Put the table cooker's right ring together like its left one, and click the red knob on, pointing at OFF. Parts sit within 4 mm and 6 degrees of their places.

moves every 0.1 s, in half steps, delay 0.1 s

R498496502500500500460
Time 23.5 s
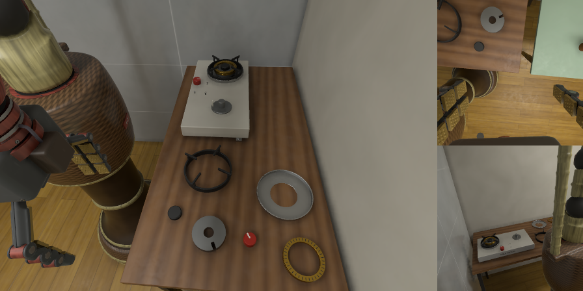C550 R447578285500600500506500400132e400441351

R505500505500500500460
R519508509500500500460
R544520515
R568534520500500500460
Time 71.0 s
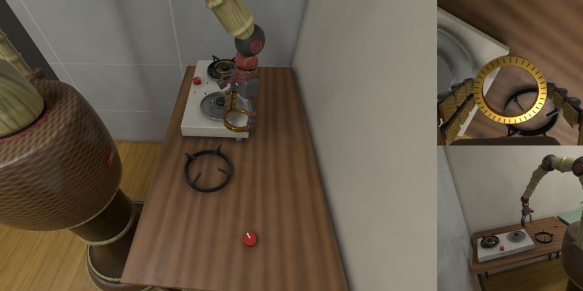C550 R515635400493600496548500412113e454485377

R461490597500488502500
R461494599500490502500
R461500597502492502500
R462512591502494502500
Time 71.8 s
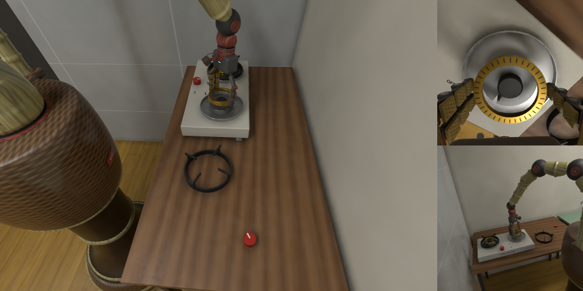C550 R501640437492599494557500418113e447491400

R499500496
hold
hold
hold
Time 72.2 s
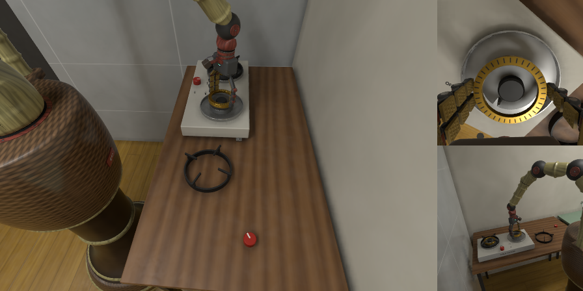C550 R501641437492600495557500418113e448493400

hold
R501496496
R501494494
hold
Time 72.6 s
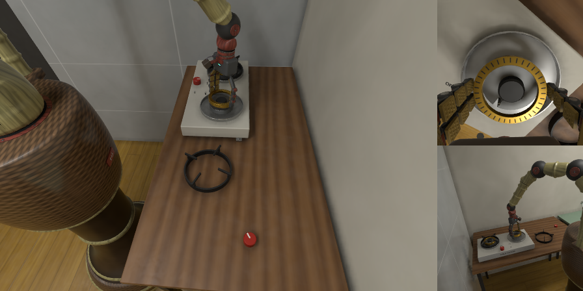C550 R501641437492600495557500418113e448493400

hold
hold
hold
R496500497
R496506497
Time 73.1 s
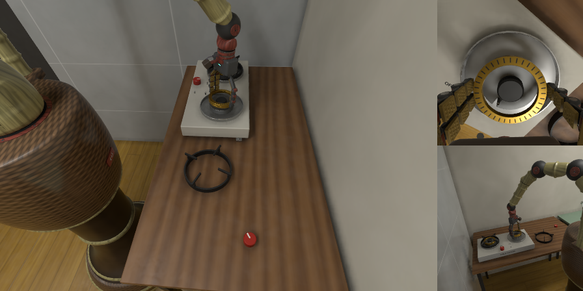C550 R501641437492600495557500418113e448493400

R498506498
R498504498
R495500495
R489498492
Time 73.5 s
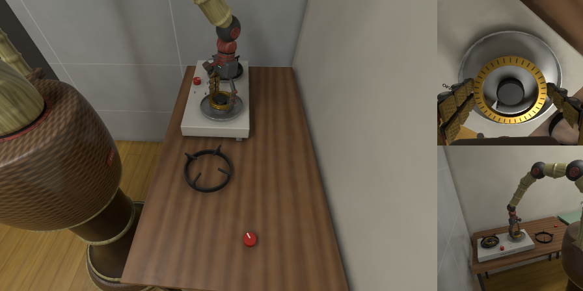C550 R501644436492600495557500418113e449494401

R493498495502500498500
R496500497503500496500
R496502497503500496500
R496502497503500494500
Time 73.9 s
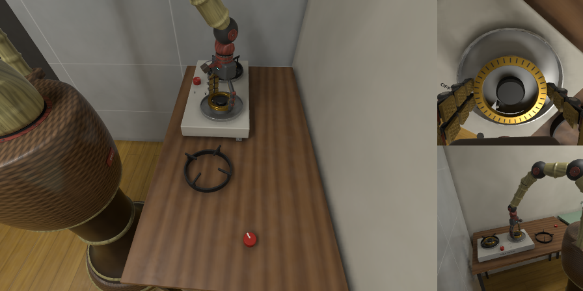C550 R500645436494600496557500418113e448494400

R498502498505500493500
R498500498505500493500
R498498498505500495500
hold
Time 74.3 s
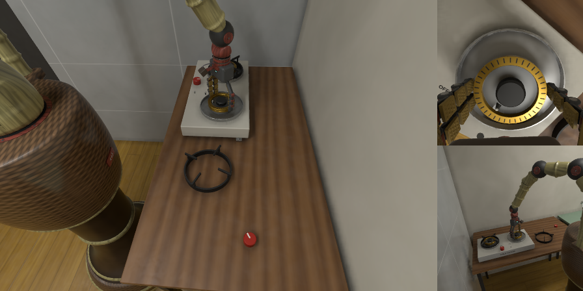C550 R500646436498600499557500418113e447493400

hold
hold
R498496498500500500512
hold
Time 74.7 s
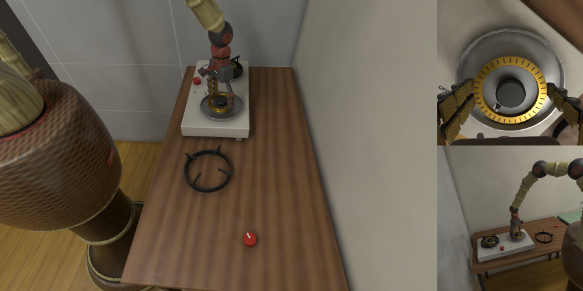C550 R500646436499600500557500418113e447493399

hold
hold
hold
hold
hold
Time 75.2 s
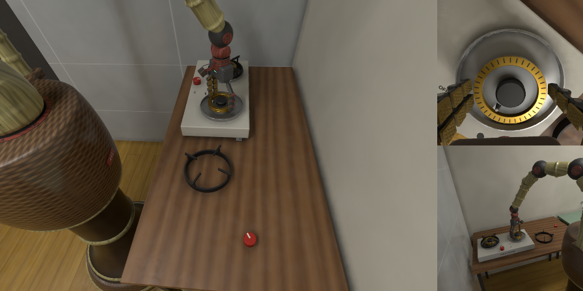C550 R500646436499600500557500418123e447493399

hold
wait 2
R498482498
R498464498500500500460
R497450490500500500460
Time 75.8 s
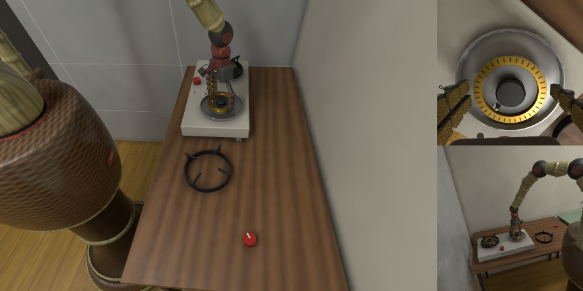C550 R500645436499600500557500418125e446492399

R498448475500500500460
R502452446500496500500
R502462415500490500500
R501476397500486500460
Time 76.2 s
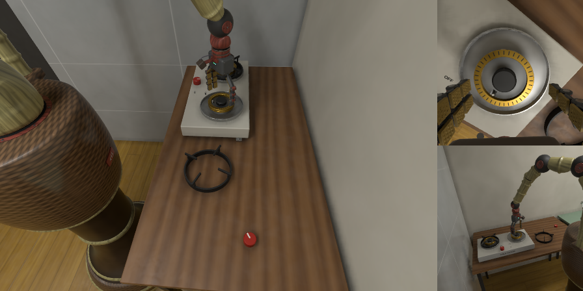C550 R500635430500600500558500418119e444483394

R502482393500482500460
R502490393500480500500
R504494393498480500500
R504500393498480500500
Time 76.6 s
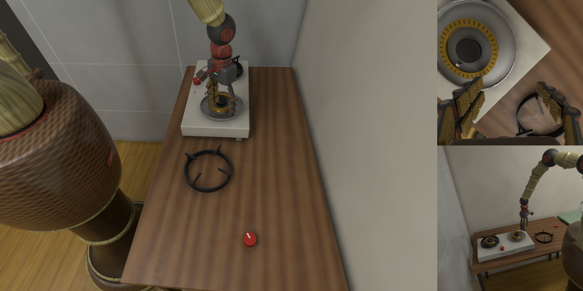C550 R501631408500600501568501426085e444477381

R504502393498480500500
R502506391498480500500
R504506391498480500500
R502512393500480500500
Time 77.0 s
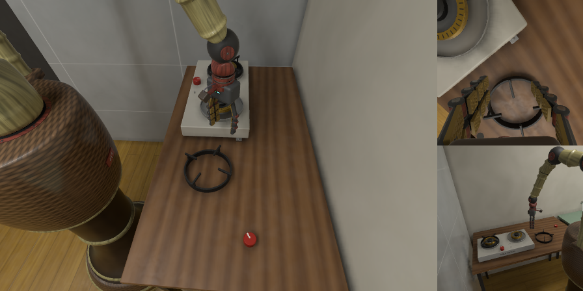C550 R502633385500600500578500437071e446475369

R501518395500482500500
R503528399498484500500
R503534411498488498500
R501536441
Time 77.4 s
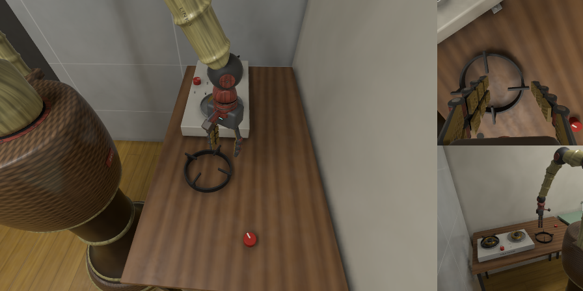C550 R503637363500600501586501449071e449477356

R500530472
R499516492498500500500
hold
hold
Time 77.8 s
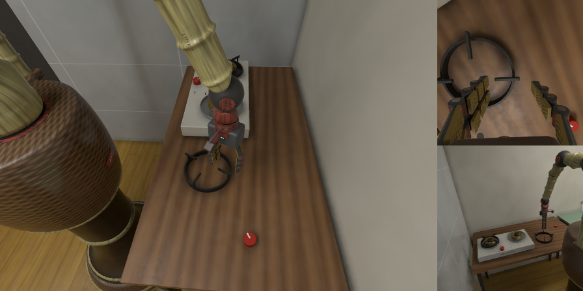C550 R504644354500600501587500451071e453482351

hold
R497512506
R498528512
R497544510
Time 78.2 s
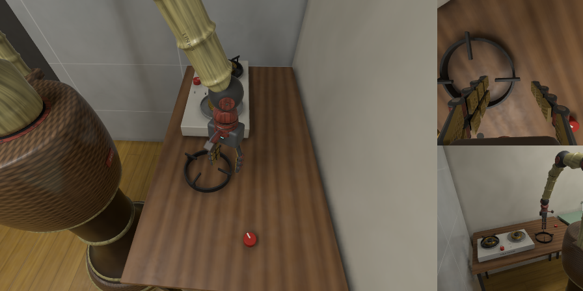C550 R504645355500600500587500451071e453483352

R497550504500500500470
R496540501
R498522500
R498506498
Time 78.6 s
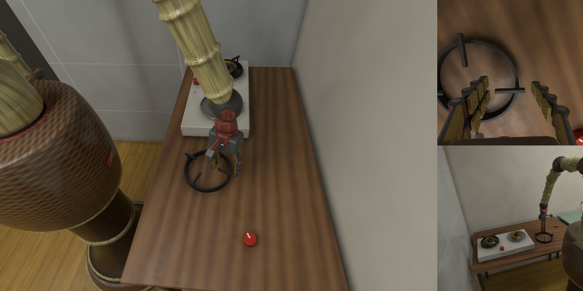C550 R503655357499600500587501451071e457491353

hold
R498496498
hold
hold
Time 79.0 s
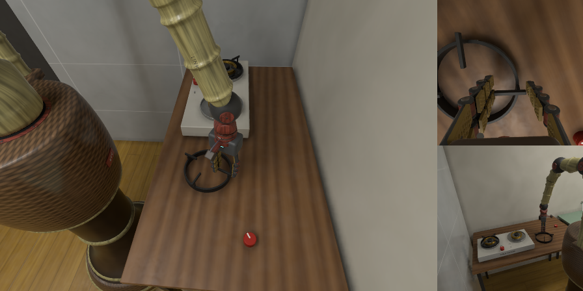C550 R503656357500600500587500451052e458492353

hold
hold
R500488498
R500476500
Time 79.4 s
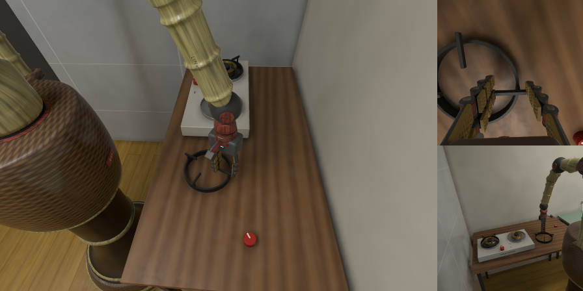C550 R503656357500600500587500451052e458492353

R497452504
R498432512500502502500
R500414526500506502500
R504410541500510502500
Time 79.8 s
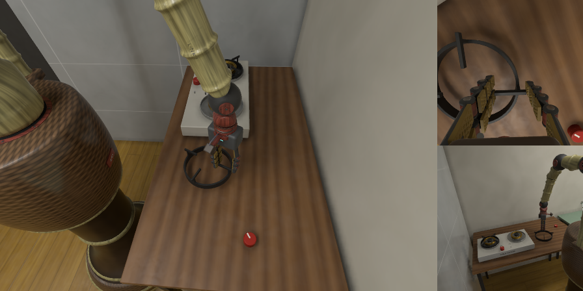C550 R504648358501600499587499450052e454485354

R506416555502512500500
R508426568502512500500
R511434576500512502500
R510440580500512502500
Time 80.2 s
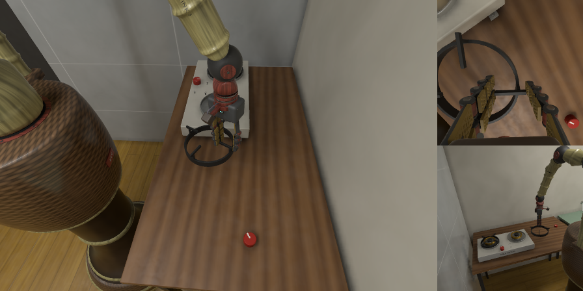C550 R505631370502600499582498443052e446473360

R512446587500514500500
R511454589502514500500
R511462591502512500500
R511470593502512500500
